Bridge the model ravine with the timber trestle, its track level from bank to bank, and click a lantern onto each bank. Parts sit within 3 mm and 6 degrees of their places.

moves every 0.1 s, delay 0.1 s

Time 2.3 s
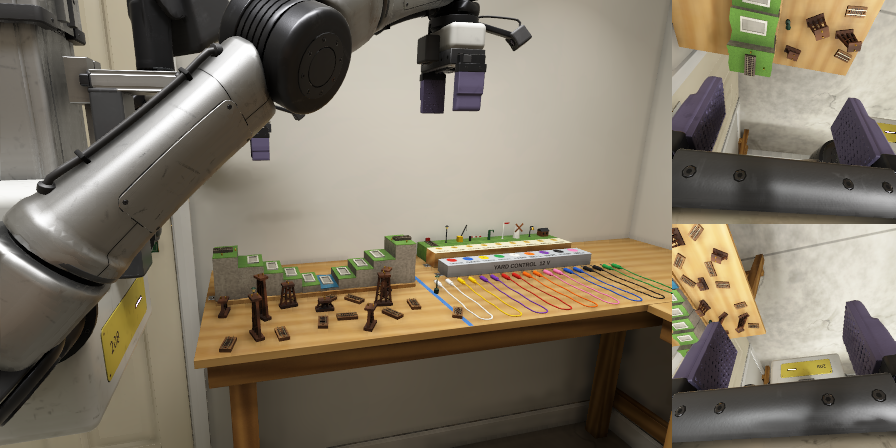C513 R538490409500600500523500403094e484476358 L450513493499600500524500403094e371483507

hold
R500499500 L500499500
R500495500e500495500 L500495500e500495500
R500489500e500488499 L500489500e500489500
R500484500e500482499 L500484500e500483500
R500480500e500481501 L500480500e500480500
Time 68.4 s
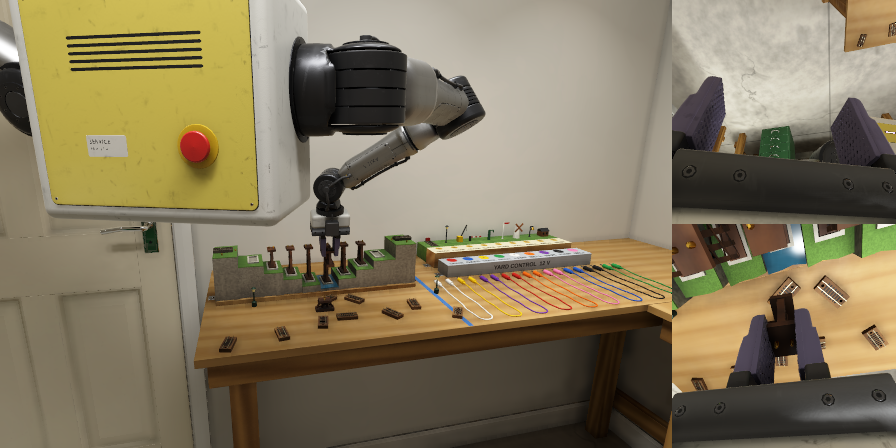C513 R497574502497599514598500517021e560485464 L357459477500600500599500485094e313429410

R561494522500497499500
R558494524500497500500
R548495527500498500500
R535496530
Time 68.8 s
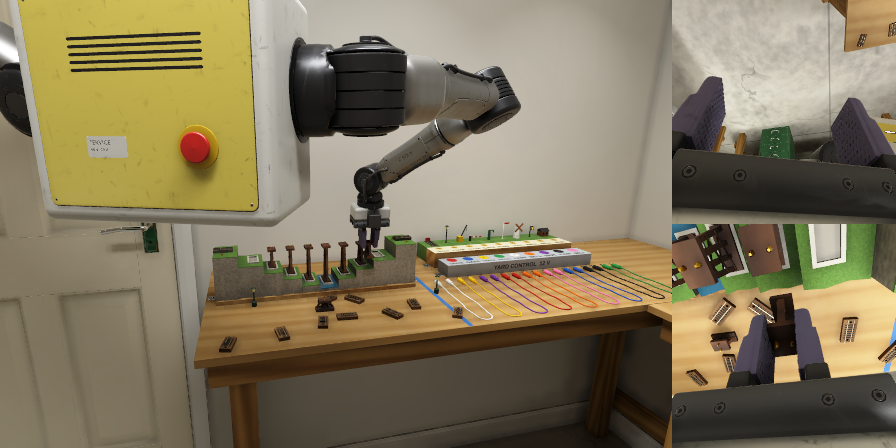C513 R521572512497599514598500521021e570483455 L357459477500600500599500485094e313429410

R516498533500499500500
R502500532500498500500
R496503525e484504514
R496506516
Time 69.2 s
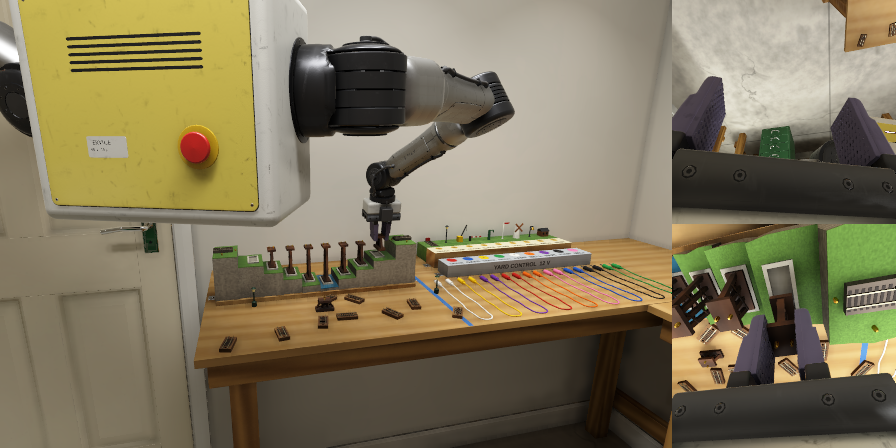C513 R525572525496599514597500523021e566485459 L357459477500600500599500485094e313429410

R498507508
R499506503
R500503500
hold
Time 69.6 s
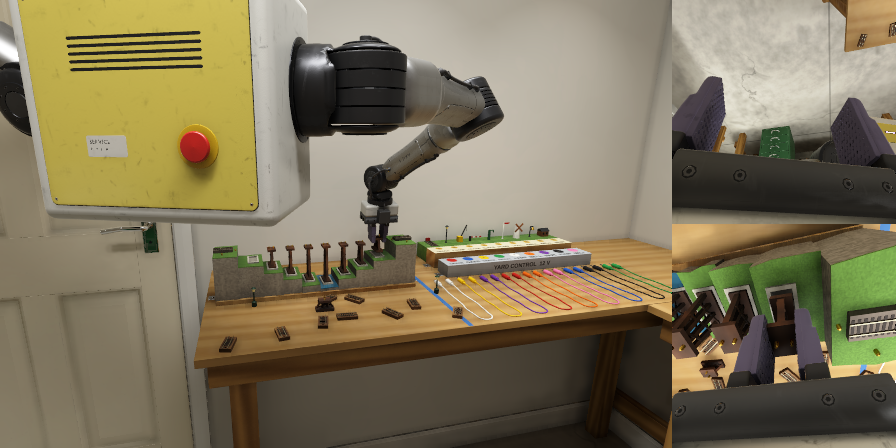C513 R524574527497599514597500523021e563487461 L357459477500600499599500485094e313429410

hold
hold
R500502500
R500504500
R500505500
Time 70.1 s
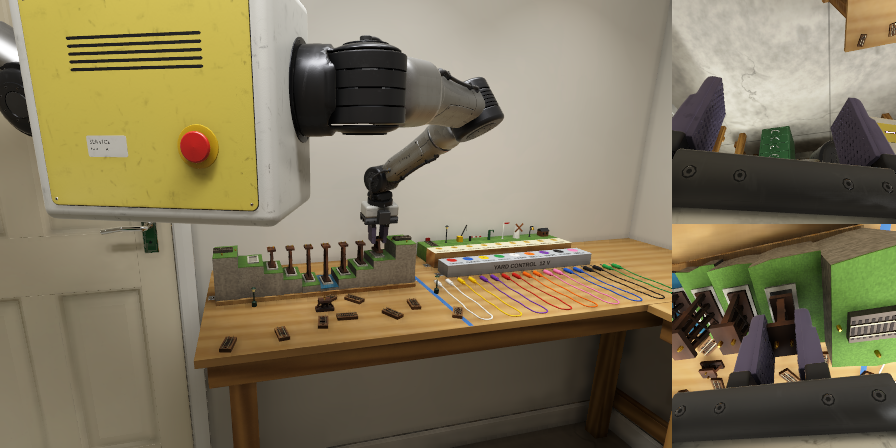C513 R524575527497599514597500523021e563487461 L357459477500600500599500485094e313429410

R500505500
R500505500
R499505500
hold
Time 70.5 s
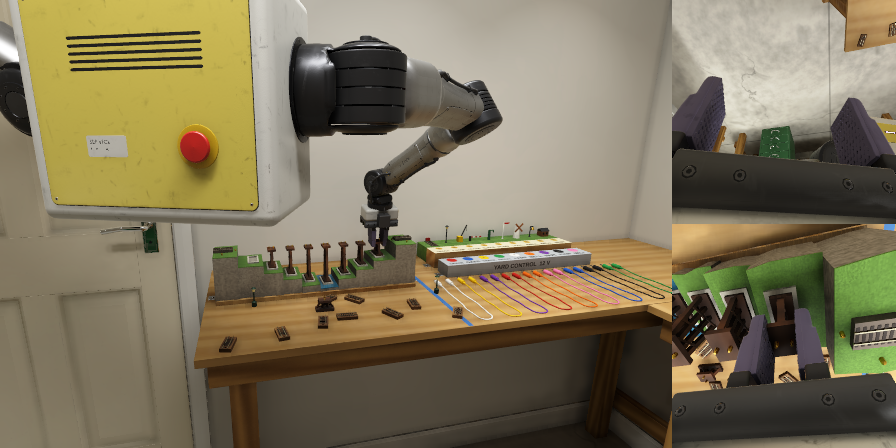C513 R524577527497599514597500523021e563489461 L357459477500600499599500485094e313429410

R500501500
hold
hold
R500501500500500500510
R500501500500500500509
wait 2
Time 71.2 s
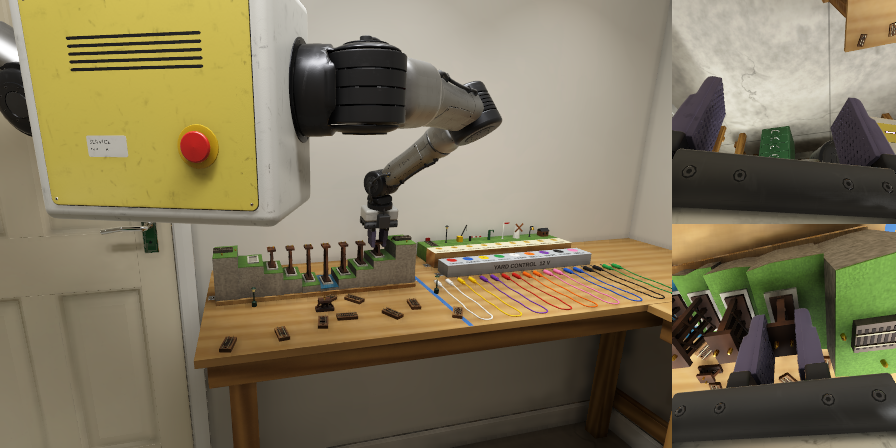C513 R524577527496599514597500523025e563489461 L357459477500600499599500485094e313429410

hold
hold
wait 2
R500490500
R500480500500500500513
